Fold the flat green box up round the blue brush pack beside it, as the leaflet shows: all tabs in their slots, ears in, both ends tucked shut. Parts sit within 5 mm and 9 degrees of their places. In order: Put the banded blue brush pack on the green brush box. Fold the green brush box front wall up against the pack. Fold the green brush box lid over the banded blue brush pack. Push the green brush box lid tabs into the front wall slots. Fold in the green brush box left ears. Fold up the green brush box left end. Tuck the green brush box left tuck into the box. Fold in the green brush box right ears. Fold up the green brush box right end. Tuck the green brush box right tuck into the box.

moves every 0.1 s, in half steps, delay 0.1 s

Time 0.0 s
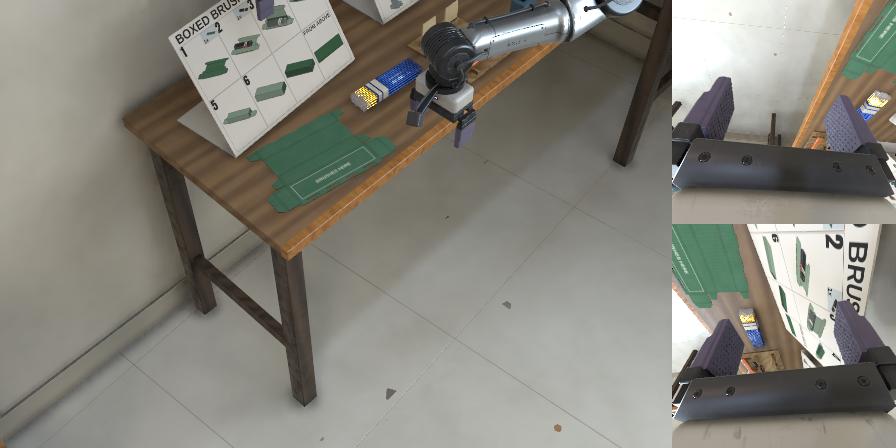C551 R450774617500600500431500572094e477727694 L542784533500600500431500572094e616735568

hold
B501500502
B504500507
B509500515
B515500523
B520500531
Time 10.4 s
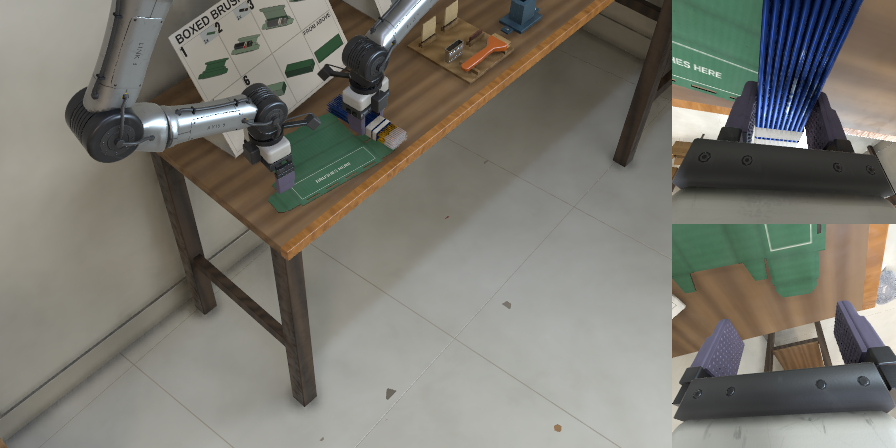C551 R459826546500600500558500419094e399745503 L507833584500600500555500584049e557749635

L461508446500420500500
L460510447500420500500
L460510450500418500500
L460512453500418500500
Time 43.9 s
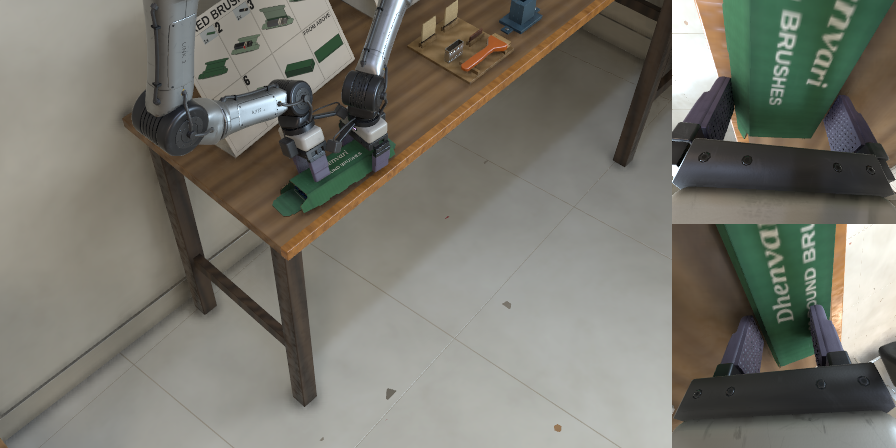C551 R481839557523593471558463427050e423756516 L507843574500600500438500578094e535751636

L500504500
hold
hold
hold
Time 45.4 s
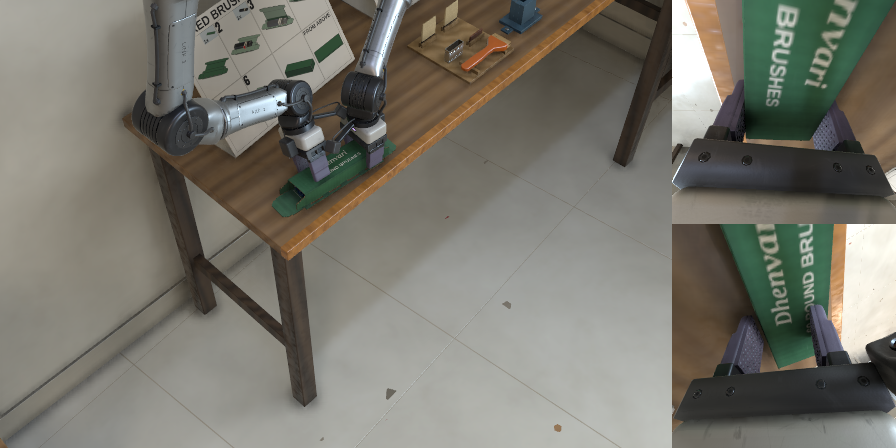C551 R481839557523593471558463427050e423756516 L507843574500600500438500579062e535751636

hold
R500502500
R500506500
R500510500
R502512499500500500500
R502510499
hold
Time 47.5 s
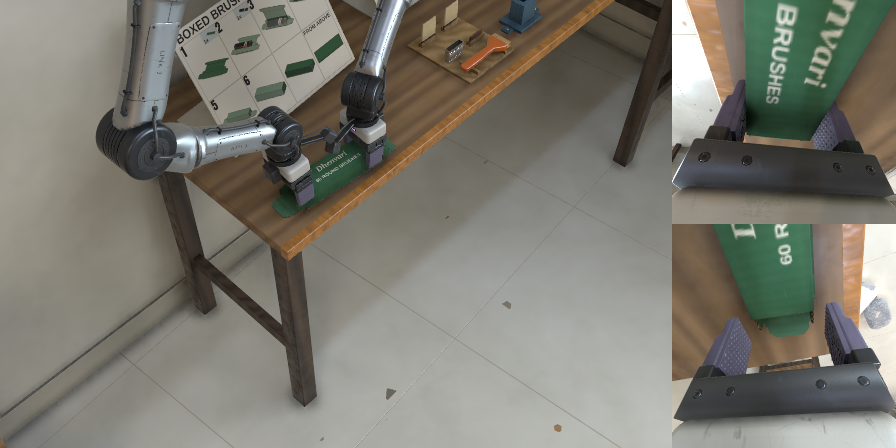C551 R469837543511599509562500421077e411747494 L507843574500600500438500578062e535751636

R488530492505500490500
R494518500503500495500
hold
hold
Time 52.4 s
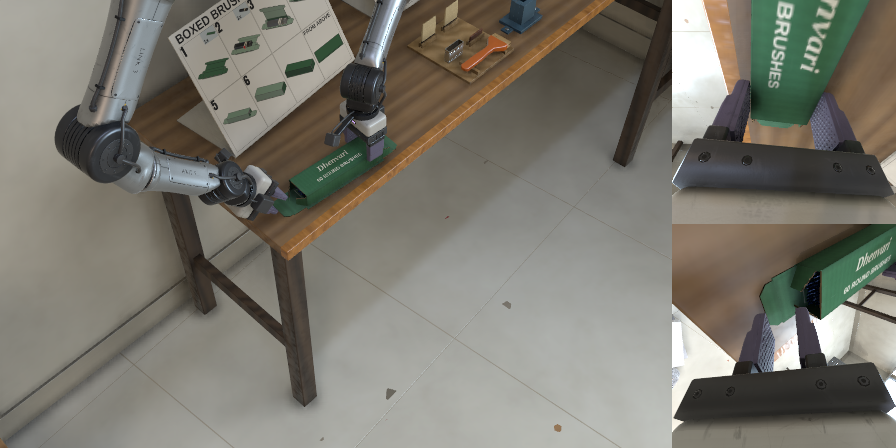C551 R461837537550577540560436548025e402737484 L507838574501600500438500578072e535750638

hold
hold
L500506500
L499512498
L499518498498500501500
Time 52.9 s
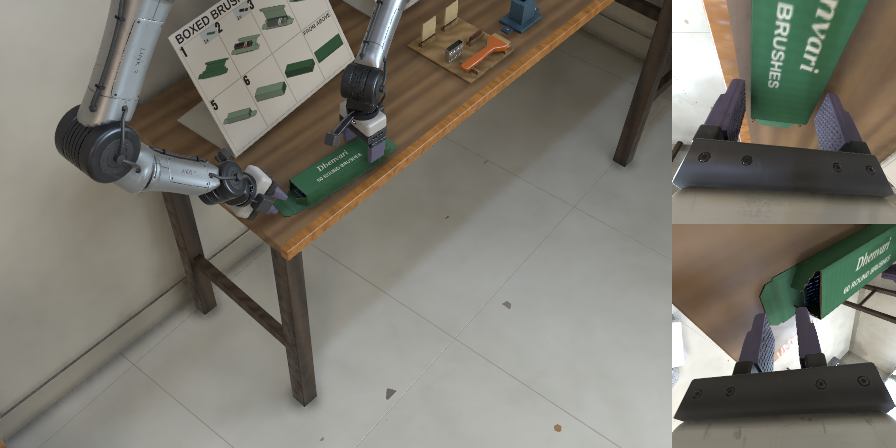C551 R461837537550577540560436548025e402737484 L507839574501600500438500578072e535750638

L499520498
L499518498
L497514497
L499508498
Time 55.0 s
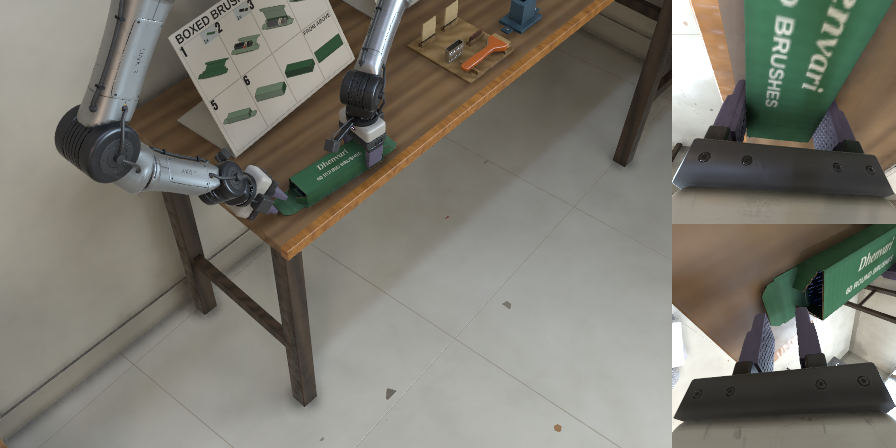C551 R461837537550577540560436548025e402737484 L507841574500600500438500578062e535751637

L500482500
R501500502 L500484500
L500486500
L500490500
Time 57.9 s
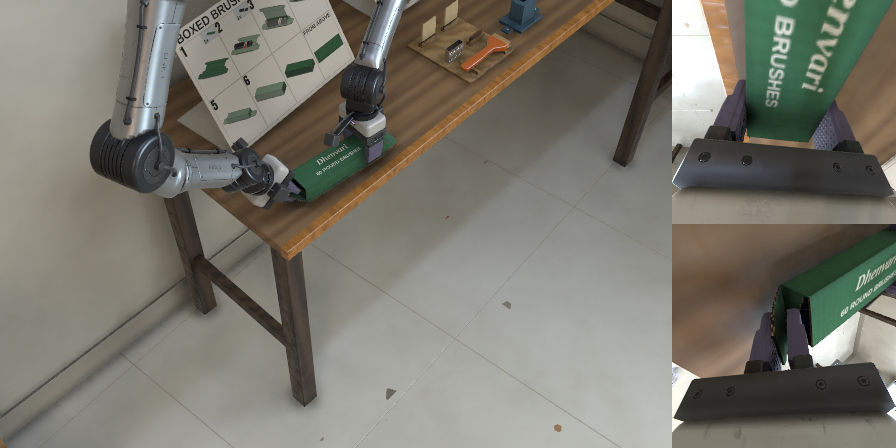C551 R468837543546581536564442551011e419740478 L507840574500600499438500578062e535751637

R504500502473500533489e577506482 L500520500503500497500
R508496509469500540500e575514501 L502512499
R515494514467498544500e567522519
R519494516468498543500e550528536
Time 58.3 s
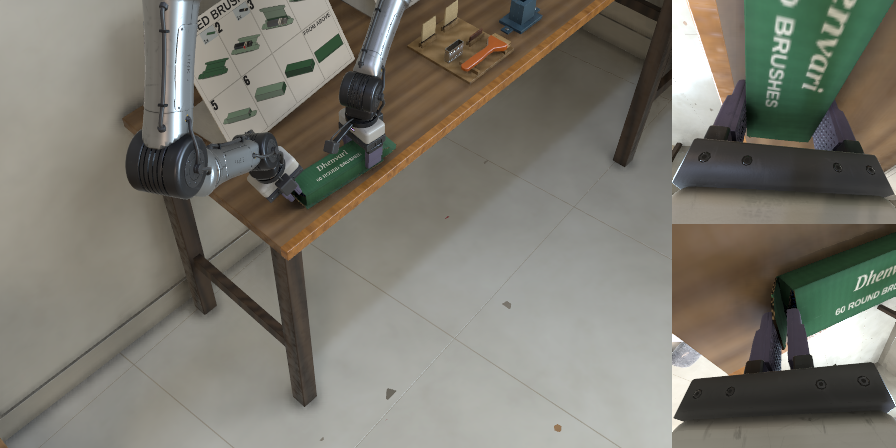C551 R469837544524595518575470559011e434743478 L507843574500600500438500578062e534751636

R516496515472500538500e531532545
R509498511483500523500e516522534
R503500503490500513500e510510518
R491504492481500524500
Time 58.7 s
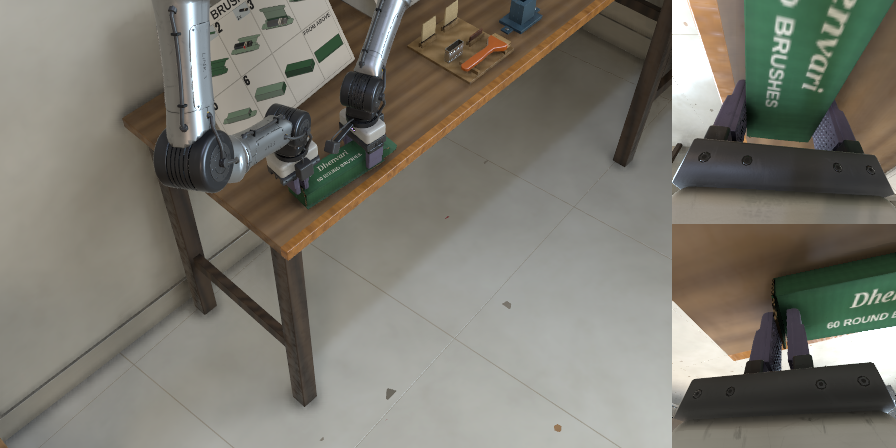C551 R472836546502600502578497562004e438747484 L507843574500600500438500578062e535751636

R487508488466500543500
R483516486453500562500
R483522486448500568500
R484520487464500547500
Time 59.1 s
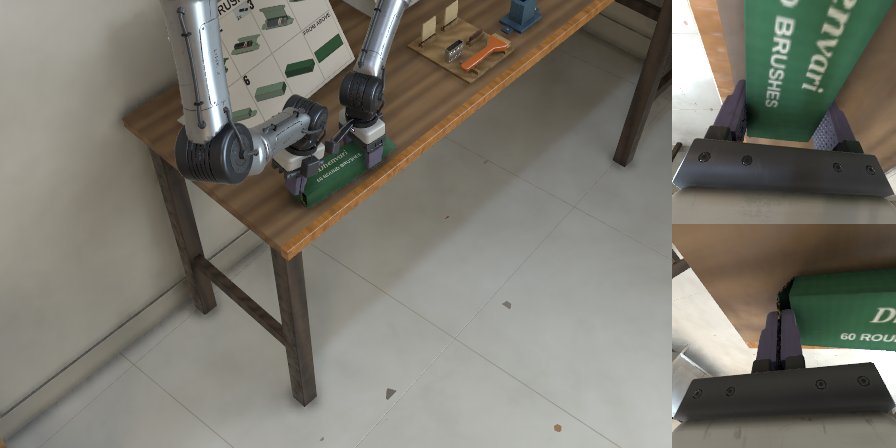C551 R470837544471593476572538558001e451752497 L507843574500600501438500578062e534751635

R493512495487500519514
R500504500498500504508 L500500500
R500502500500500500500
hold
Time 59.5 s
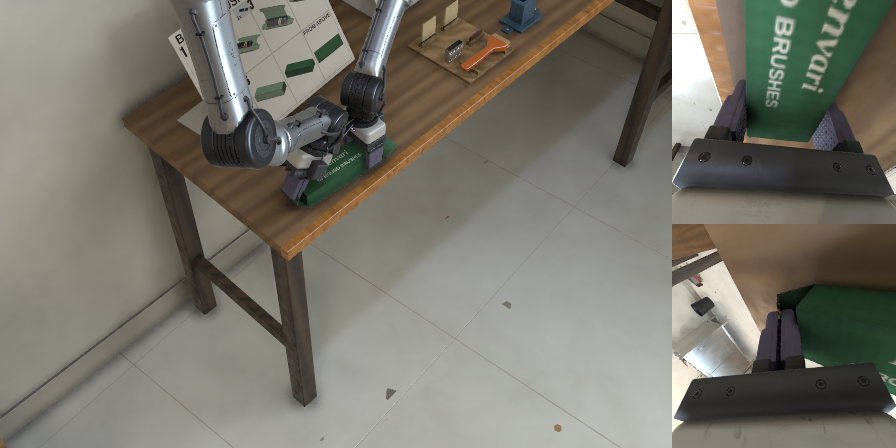C551 R468839543457584466565555552001e454753501 L507843574500600501438500578062e534751636

hold
hold
R500502500500500500497
hold
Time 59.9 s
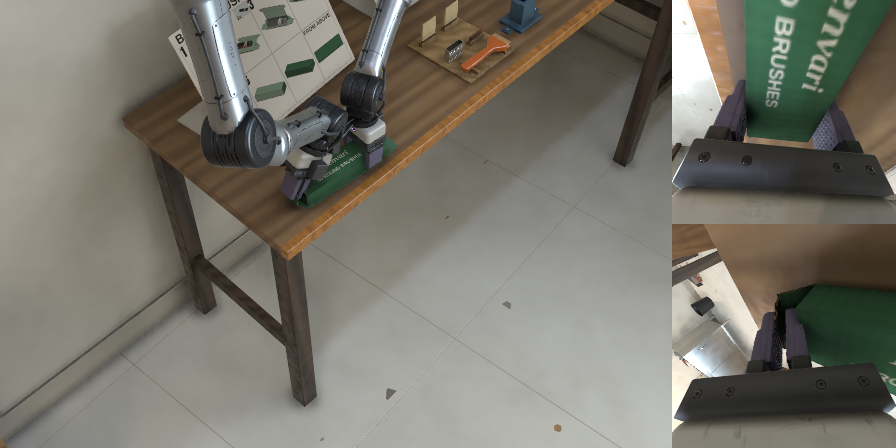C551 R468839543457584466566555552009e454753501 L507843574500600500438500578062e534751636

R500502500500500500507
hold
hold
hold
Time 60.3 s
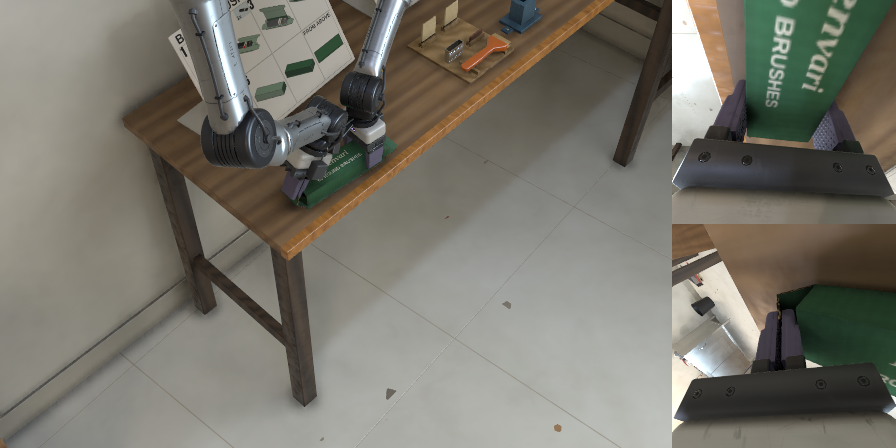C551 R468839543457584466565555552002e454753501 L507843574500600500438500578062e534751636

hold
hold
hold
hold
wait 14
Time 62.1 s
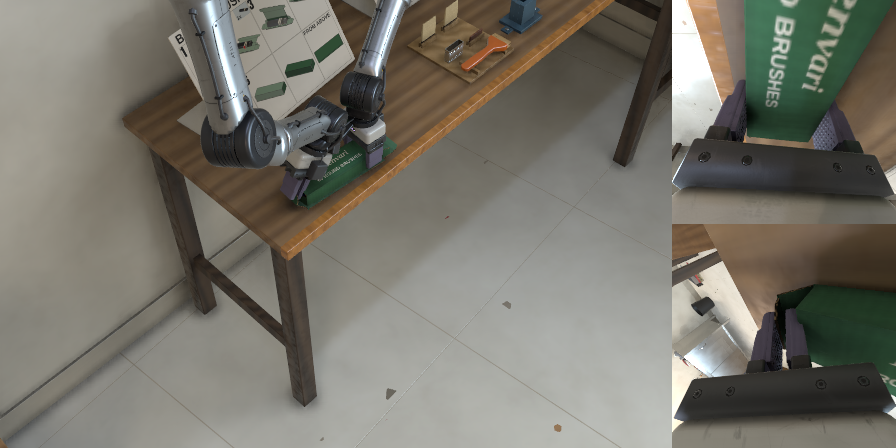C551 R468839543457584466566555552009e454753501 L507843574500600501438500578062e534751636

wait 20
R501500502506500495500
R502498499525500471500
R502492499544500444497
R495482494555500429500
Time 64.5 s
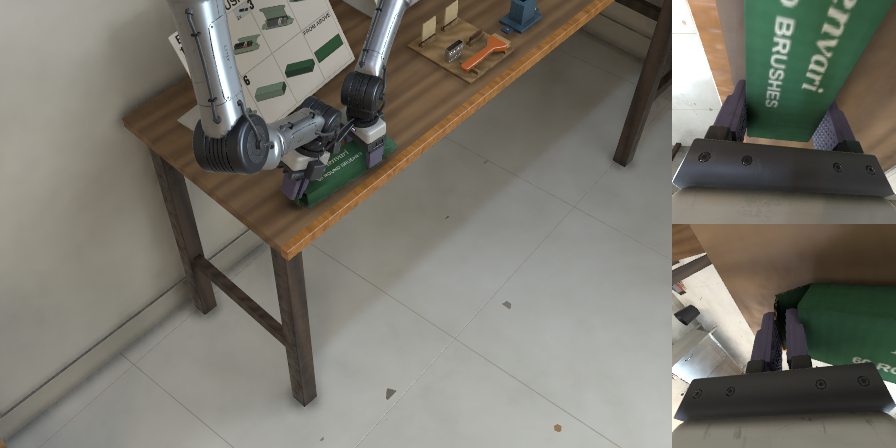C551 R468839543470592476572539558009e451752497 L507843574500600500438500578062e534751636

R490476495558502426523
R485482492556512430500e350448445
R478492484556524436500e343454480
R474504482554526443500e359462511
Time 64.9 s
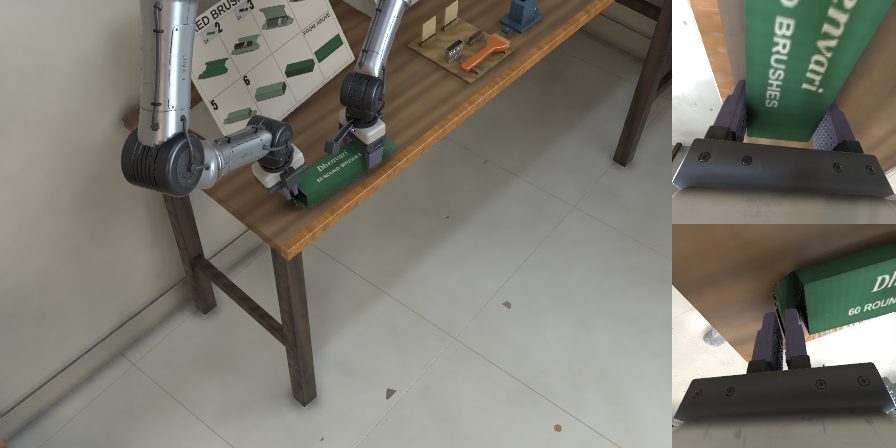C551 R466835541524595520579469552017e418741479 L507843574500600500438500578062e534751636

R480514483552522450500e385480541
R484522487550520457500
R485520492538514467500
R486514496523508480500
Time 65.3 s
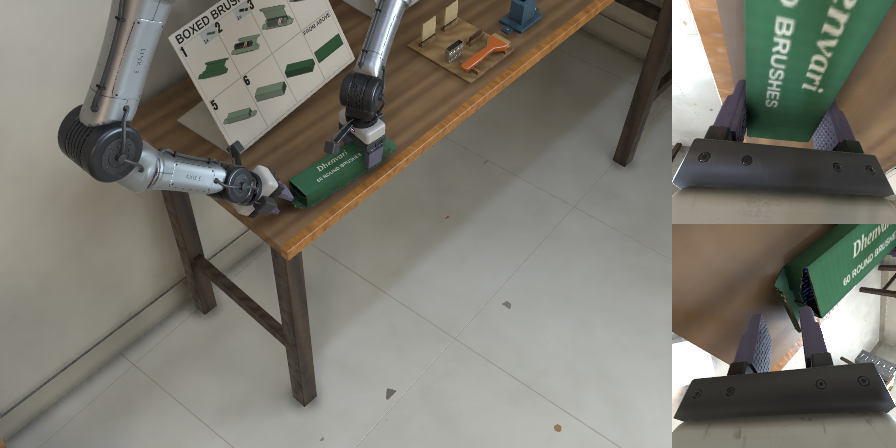C551 R462838538554572543570433525032e399739489 L507843574500600500438500578062e534751636

R496508498511504491500
hold
hold
hold
R503504503
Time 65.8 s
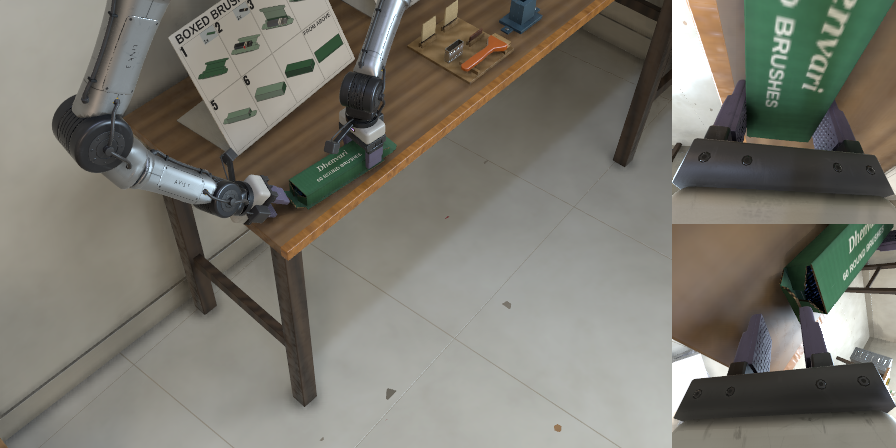C551 R462839538557568546568429520032e397740493 L507843574500600500438500578062e534751636

R507506505
R511502509
R511496509
R511494509497500503500
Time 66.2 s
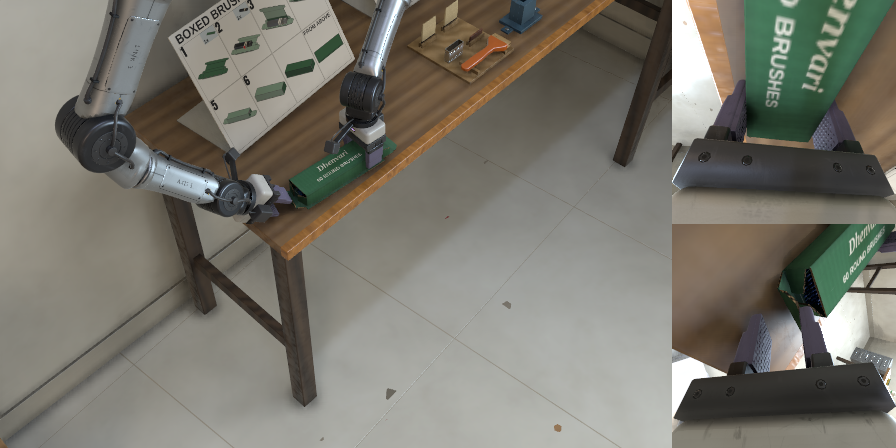C551 R463840539557568546568429520032e399740493 L507843574500600500438500578062e534751636

R511496509495500504500
R513498510495500507500
R513500510494500508500
R515504511494500508500
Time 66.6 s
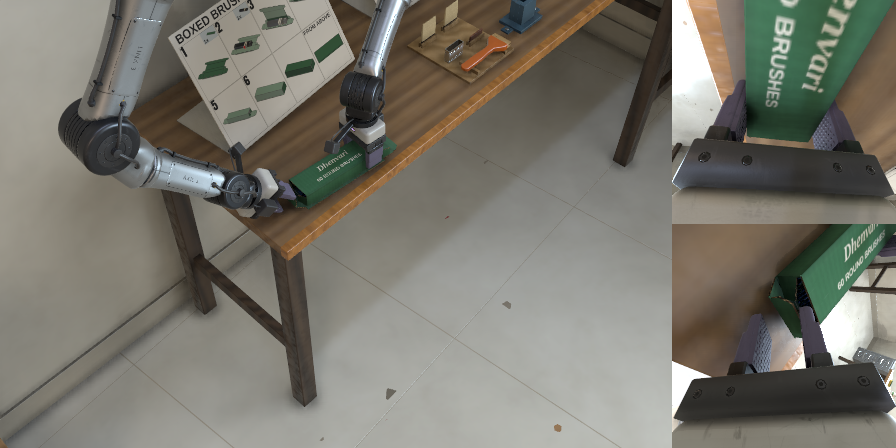C551 R466839541554572543571433523032e401741491 L507843574500600500438500578062e534751636

R513506510494500508500
R511506509495500507500
R508504506497500505500
hold
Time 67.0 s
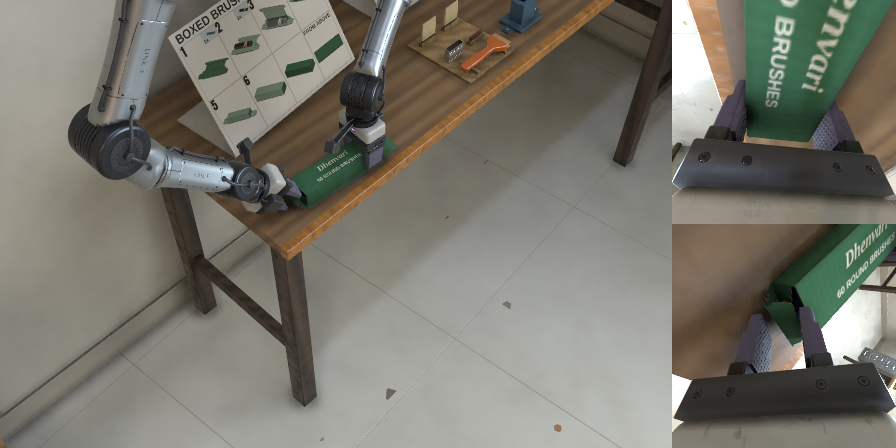C551 R468840543551576540574437525032e405742490 L507843574500600500438500578062e534751636

R501502502
hold
R500502500500500500488
hold
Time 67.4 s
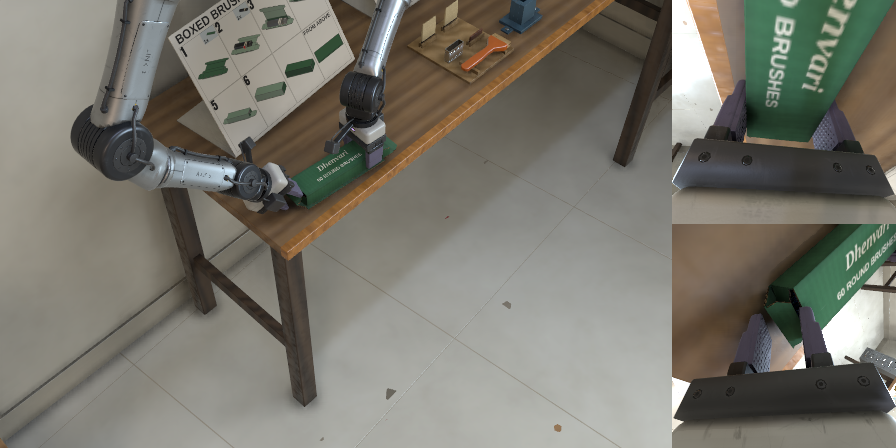C551 R468840543551576540574438525032e405742490 L507843574500600500438500578062e534751636

hold
hold
hold
hold
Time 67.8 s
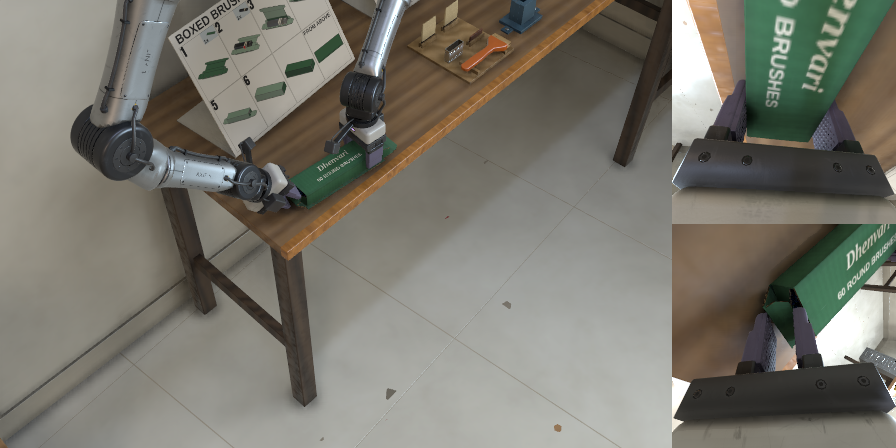C551 R468840543551576540574438526021e405742490 L507843574500600500438500578062e534751636

hold
hold
R504498505
R508496506
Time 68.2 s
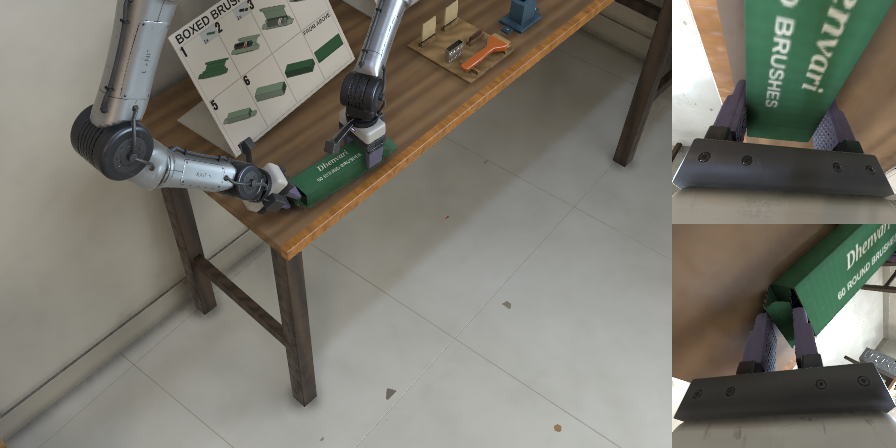C551 R468840543551576540574438526021e405742490 L507843574500600500438500578062e534751636

R511496509
R511496509
R511494509502500499500
R509494508503500497500
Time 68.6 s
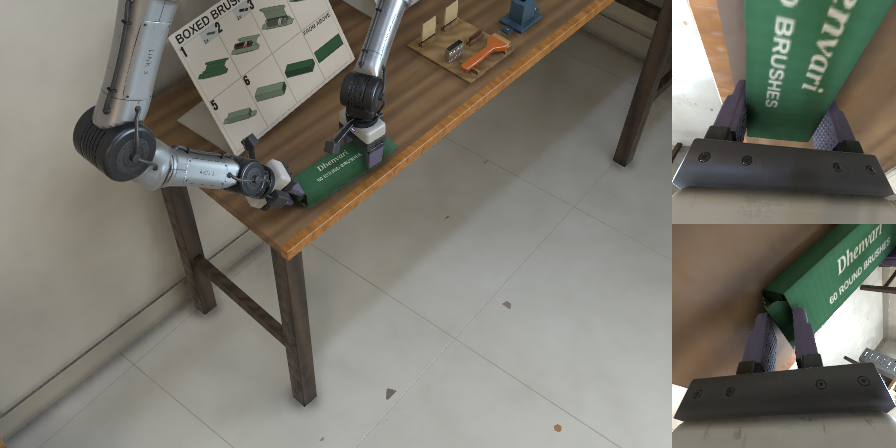C551 R470839544551576540574438526021e406743490 L507843574501600500438500578062e534751636

R507496505503500497500
hold
R503498503502500499500
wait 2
R507496505503500495500 L499500498
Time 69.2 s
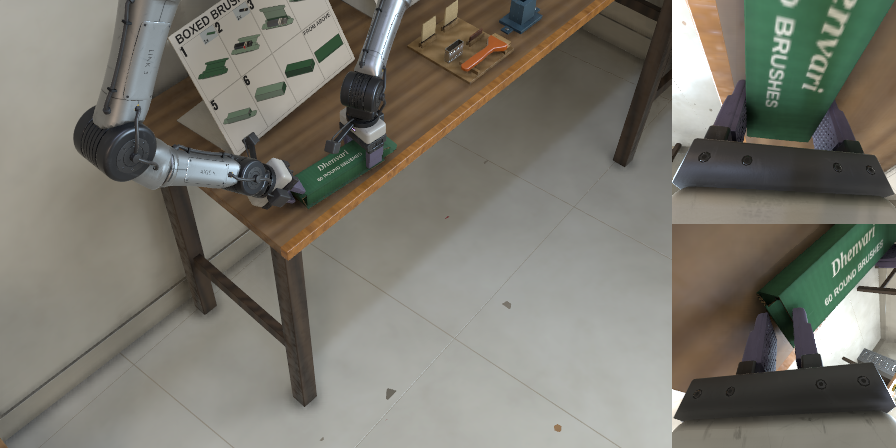C551 R470839545551575541573436525020e406743490 L507843574500600500438500578062e535751636

R511494506506500492500
R512494511506500492500
R513496510
R516496513503500497500
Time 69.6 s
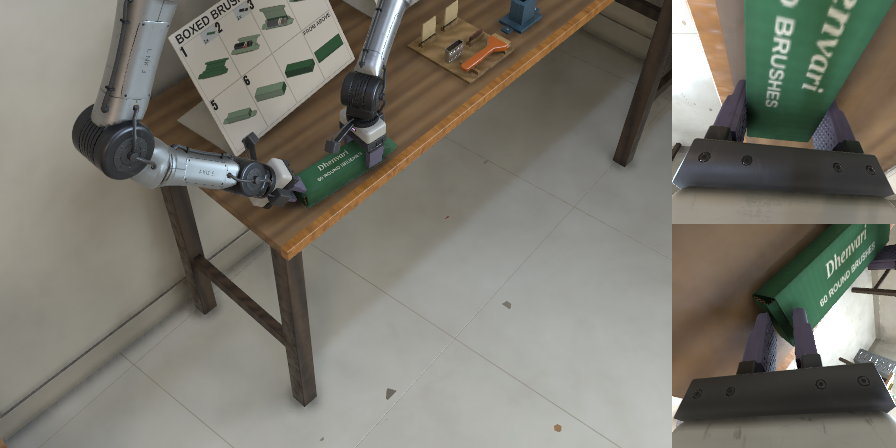C551 R471838546554572543571433524020e405743491 L507843574500600500438500578062e535751636

R517498514503500497500
hold
R509500508
hold
